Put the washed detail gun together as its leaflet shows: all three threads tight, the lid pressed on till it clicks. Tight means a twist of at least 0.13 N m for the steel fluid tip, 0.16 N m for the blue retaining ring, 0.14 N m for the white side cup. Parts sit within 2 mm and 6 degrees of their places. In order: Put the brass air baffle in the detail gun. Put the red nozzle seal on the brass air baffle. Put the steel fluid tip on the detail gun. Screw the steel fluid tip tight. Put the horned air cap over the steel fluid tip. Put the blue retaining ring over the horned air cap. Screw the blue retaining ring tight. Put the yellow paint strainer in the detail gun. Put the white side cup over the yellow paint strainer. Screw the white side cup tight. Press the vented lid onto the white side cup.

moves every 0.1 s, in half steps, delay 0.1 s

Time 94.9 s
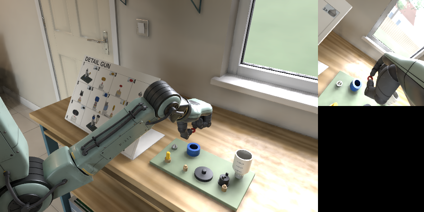C529 R531609406521595521565470570005t523538629i524571631m508553578r487551569e434599332

R513440582516494485500
R509444583518494487500
R505448584518494487500
R496448585516494485500
R488450588515494486500
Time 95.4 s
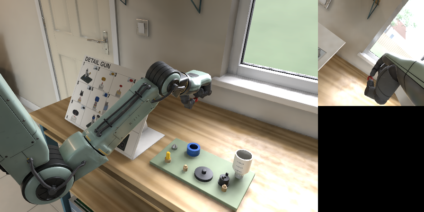C529 R534593430532588536556452567005t523538629i524570631m508553578r487551569e441597340

R478452588514492489500
R469454585514492489500
R458458581511492492500
R448460578510492493500
R438464574508494497500
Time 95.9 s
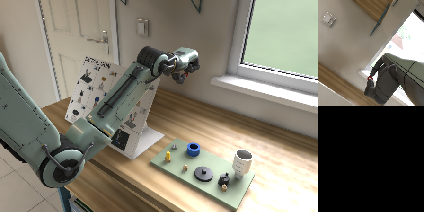C529 R526582452536581547548441565005t523538629i524570631m508553578r487551569e442595347

R428468571504494499500
R424472566498492501500
R419480562495492504500
R415484560492492506500
R414488559490492507500
